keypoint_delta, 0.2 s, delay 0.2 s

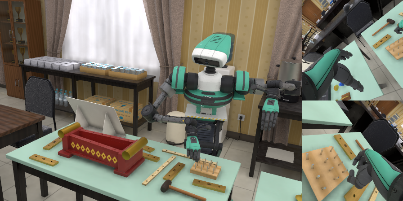R 277 791 1386, 2 100 -5, 6 -5 -100, 7, tips 17 32 106, 18 63 108, 6 43 74, -10 40 66, -22 39 60. L 622 547 1368, 0 100 0, 43 0 90, 96, tips 15 12 123, 21 -106 124, 4 -106 125, -13 -107 122, -28 -104 102. Base. Camera 867, 1 30 95, 100 -4 0

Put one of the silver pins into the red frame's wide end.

R502529502499501505499500496t500500501i500500500m500500500r500500499l500500499 L500500500 B500500500
